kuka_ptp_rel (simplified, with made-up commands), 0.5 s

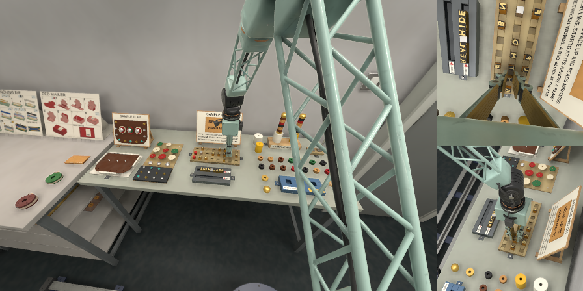R joints -18 37 108 0 36 -72, 728 230 47, 0 0 -100, 100 0 0, 16. Torso joints 21. Camera 64 219 660, 76 8 -65, 11 -99 0

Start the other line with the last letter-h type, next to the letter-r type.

PTP_REL {A1 -0.16, A2 -1.50, A3 0.01, A4 -0.01, A5 1.50, A6 0.16}
GRIP(14.4)
